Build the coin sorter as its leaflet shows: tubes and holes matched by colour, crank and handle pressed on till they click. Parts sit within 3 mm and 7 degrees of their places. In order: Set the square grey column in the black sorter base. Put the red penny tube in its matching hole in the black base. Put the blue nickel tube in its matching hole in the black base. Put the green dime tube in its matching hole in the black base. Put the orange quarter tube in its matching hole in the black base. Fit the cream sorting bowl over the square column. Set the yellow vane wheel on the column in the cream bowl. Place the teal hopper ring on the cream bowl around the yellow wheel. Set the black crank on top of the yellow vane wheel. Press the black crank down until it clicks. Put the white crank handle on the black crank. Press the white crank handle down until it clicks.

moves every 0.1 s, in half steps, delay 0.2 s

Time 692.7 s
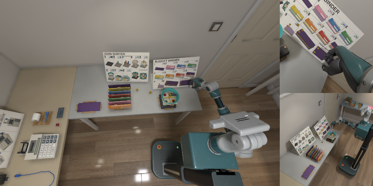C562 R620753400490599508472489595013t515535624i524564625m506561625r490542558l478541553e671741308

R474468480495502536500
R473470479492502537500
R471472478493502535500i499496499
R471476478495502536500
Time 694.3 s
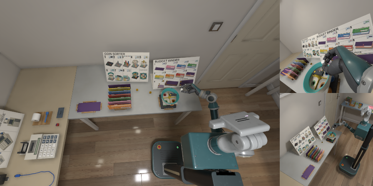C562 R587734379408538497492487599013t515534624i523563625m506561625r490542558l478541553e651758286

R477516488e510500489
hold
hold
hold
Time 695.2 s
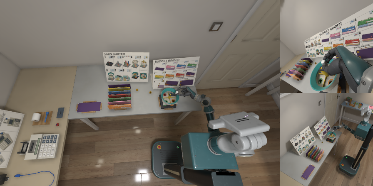C562 R580738375406534497493488599013t515534624i523563625m506561625r490542558l478541553e649760280

R496506498499500497500
R497508496
R499510497
R498512499
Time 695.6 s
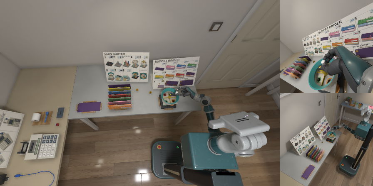C562 R580740375408538496492491599013t515534624i523563625m506561625r490542558l478541553e650760281

R498512499
R497508496
hold
hold
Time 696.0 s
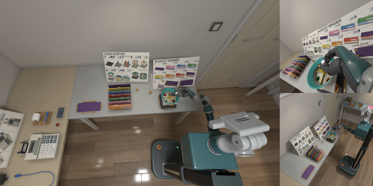C562 R580742375408538496492491599013t515534624i523563625m506561625r490542558l478541553e650760280

hold
R498498499t501502499i500499499m500499500
R498496499t499500500i500499500m500499500
Rt500499500i500501500m500501500
R498494499t500498500i500502500m500502500
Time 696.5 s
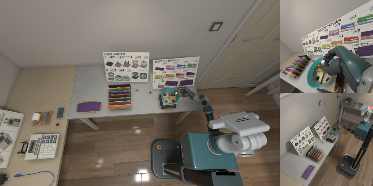C562 R580743375408538496492491599013t515534624i523563625m506561625r490542558l478541553e650760280

R498484499501498498500t500498500i500503500m500503500
R496474498503494495500t500497500i500503500m500504500
R496476500506486488500t500491500i500508500m500509500r500499503l500500502
R497484501509478482500t500491500i500506500r500498504l500500503
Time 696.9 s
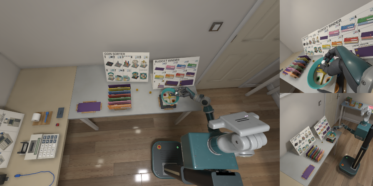C562 R580741375408538496492491599017t515532624i523566625m506563625r490542558l478541553e650760281

R499490502511474479500t500493500r500497504l500499503
R497490501513474480500t500496500r500498503l500500503
R495490502515474481500r500500502
R495490502515474481500r500500502l501500502
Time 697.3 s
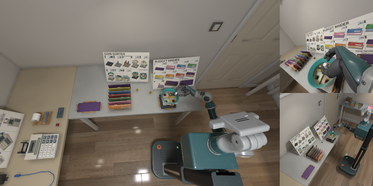C562 R580738375414549486477487596034t515523624i523572625m506572625r490540562l478540555e655756290

R496490500516474481500
R496490500517474484500r500500502
R496490500517474484500r500501501l500499501
R494490499517474484500r500501501
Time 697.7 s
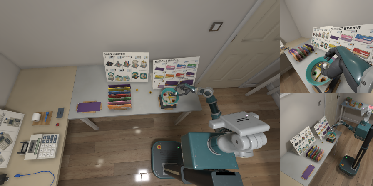C562 R580737375426563477456481588036t515521624i523572625m506572625r490539564l479540558e659751301

R494490499519474485500
R495490497519474485500l500500501
R495490497521474486500
R495490497522474489500
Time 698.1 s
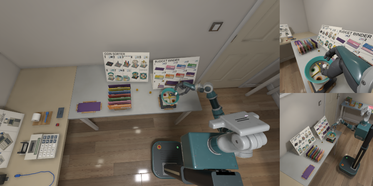C562 R580735375439574473438476575036t515521624i523572625m506572625r490540566l478539559e661746309

R494492499522474489500
R495492497522474489500
R495492497522474491500
R496492498522474493500
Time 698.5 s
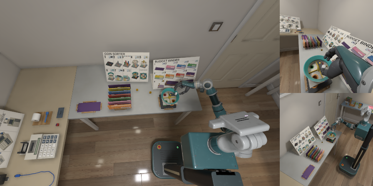C562 R579734375451584475422472557036t515521624i523572625m506572625r490540566l478539560e661742316

R495492497523474494500
R495492497523474494500
R496492495523476494500
R497492496524476497500
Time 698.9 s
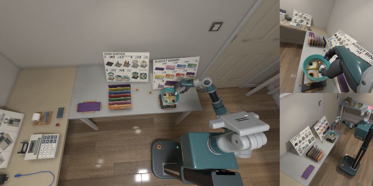C562 R579733375461590481412469535036t515521624i523572625m506572625r490540566l478539560e660738320

R497494496522478498500
R496496498516480499500
R496496498509488500500
hold
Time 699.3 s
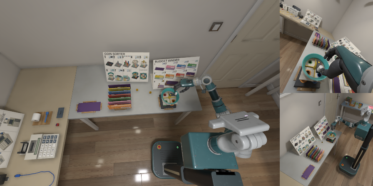C562 R579732376466593490406467514036t515521624i523572625m506572625r490540566l478539560e660736323

hold
hold
Rt505502501i501504501m500501500
Rt528514498i502520500m500514503r500500505l501500501
Rt547535486i502542493m500539502r498509535l500500516
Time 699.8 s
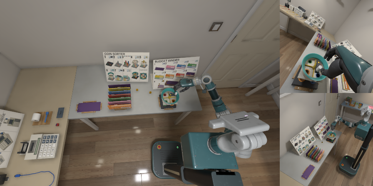C562 R579731376466594492406467507036t515521624i523573625m506572625r490540566l478539560e659735324

Rt546554469i502558477m499558492r494551554l493522540
Rt521562457i501547474m498559479r492596530l480564536
Rt496550461i501524483m498536481r493588500l481581507
Rt485529479i500509491r499549482l486556488
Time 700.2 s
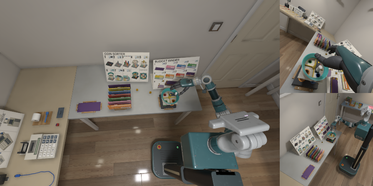C562 R579731376466594492406467507045t569563604i526625613m506622624r486567616l477548591e659735324

Rt492509494i499500501m499502498l497517491
Rt496494507i493478517m499478513r502494504l499501499
Rt493478513i490445528m499431514r503454516l502483510
Rt482465512i493421521m501405480r506414495l512442507
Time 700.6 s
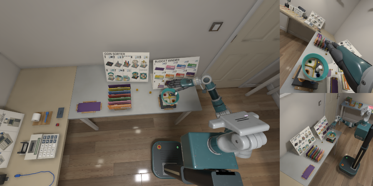C562 R579731376466594492406467507026t560601576i526639602m504645610r483638605l458616592e659735324

Rt471456500i498430506m503426453r506417458l518426478
Rt473463495i501460497m502468455r504452451l515445459
Rt481479494l509481465
Rt490490496i500497499m500499494
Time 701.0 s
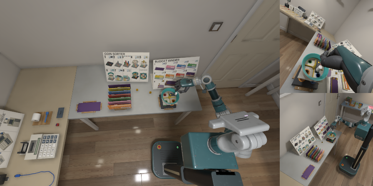C562 R579731376466594492406467507000t536561586i517556627m506545587r489543587l472545587e659735324

Rm500500497r500500495l501500495
R497506496503500499500r500501495l500500496
R499516497t499498499i500499500m500500499
R500524496t499499499
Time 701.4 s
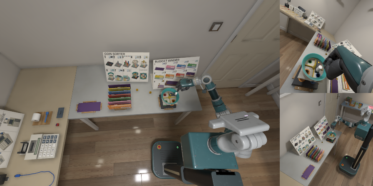C562 R579732376466594492406467507000t522545581i517549625m506544575r490539568l478538561e659735324

R500524496
R499518497
R499514497
R501510498
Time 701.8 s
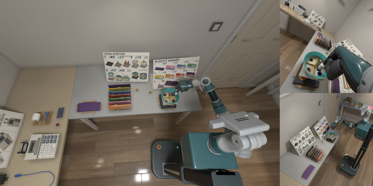C562 R579736375466594493406467507000t521544580i517548625m506544574r490540566l478538559e660737322

R503508499
R503508499
R499512497
R497518496
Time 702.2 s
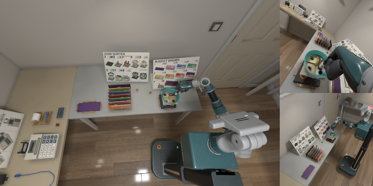C562 R580738375466594493406467507000t521544580i517548625m506544574r490540566l478538559e660738321

R496524498
R496532498
R495538497
R496546495i499503501
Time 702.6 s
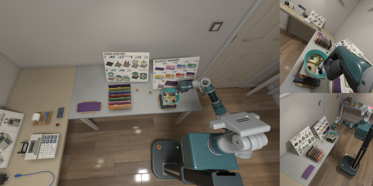C562 R580739376465593494406466507000t521544580i518546624m506544574r490540566l478538559e660738320

R495556497i499504501
R495558497
R495558497i499504501
Ri500503501
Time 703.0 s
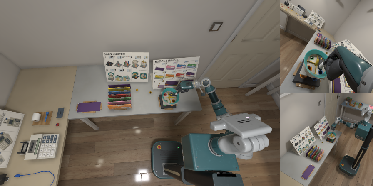C562 R581739375463593494407464507000t521544580i518546624m506544574r490540566l478538559e660738319

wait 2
R493546496i499503501
R493536496
R493526496i499503501
R495516497
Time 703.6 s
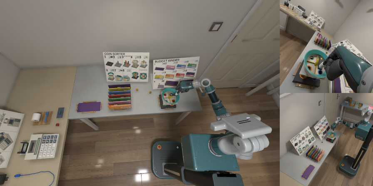C562 R581739376464593494407464507000t521544580i518546624m506544574r490540566l478538559e660739319

R495506497i499505502
R495496497
R493492496i499506502
R494490495
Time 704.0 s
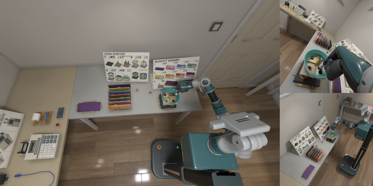C562 R580739376466594493406466507000t521544580i517546624m506544574r490540566l478538559e660738320

R494490495
R495486497i500499500
R496472498i501497499
R498454495498500499500i501497499
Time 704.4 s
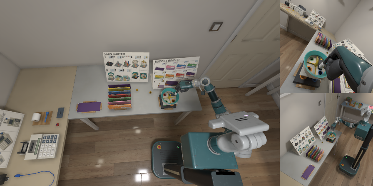C562 R579737375466594493406467507000t521544580i517552626m506544574r490540566l478538559e660737321

R505436482490498497500
R512428468479496493500i500499500
R518442457472496490500
R520462452466494487500
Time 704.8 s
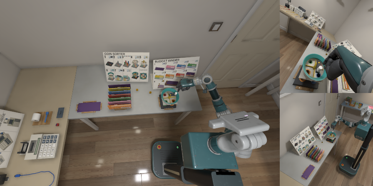C562 R580728374467594490406468508000t521544580i518548625m506544574r490540566l478538559e660734325

R520478452465494484500
R518484453465494484500
R519488451467494485500
R520492449467494485500e522482500
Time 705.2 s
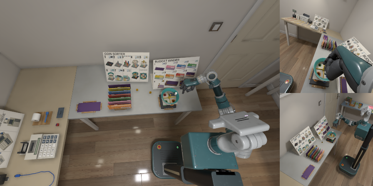C562 R585719364477592467403479510000t521544580i517548625m506544574r490540566l478538559e662728329

R523492442467494485500e538476497
R526492437469494486500e547472493
R524492440478496491500e541484485
R520492452488498494500
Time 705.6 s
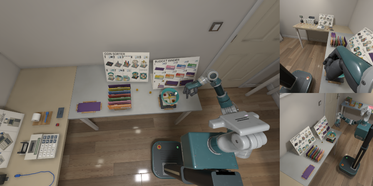C562 R591717352489583445401493510000t521544580i517548625m506544574r490540566l478538559e666724329

R510496472495498497500
hold
hold
hold
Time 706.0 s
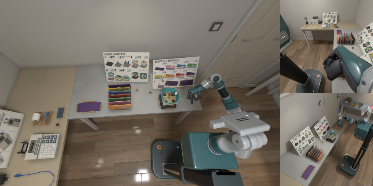C562 R596715342495577436400499508000t521544580i517548625m506544574r490540566l478538559e673722326

hold
Rt500500508i499509502m500500504r500500501
Rt498491529i499528504m499501520r499498513l501499506
Rt496467543i501544503m498522542r498512541l500501527
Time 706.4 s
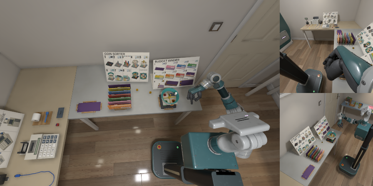C562 R595715342495577436400499507000t521544581i517548625m506544574r490540566l478538559e673722326

Rt495449533i502544499m498555544r497542553l497525546
Rt497455514i502534495m499553528r498567538l493560537
Rt498473500i503520496m500538509r499549515l494562515
Rt499489498m500518500r500527500l498537497
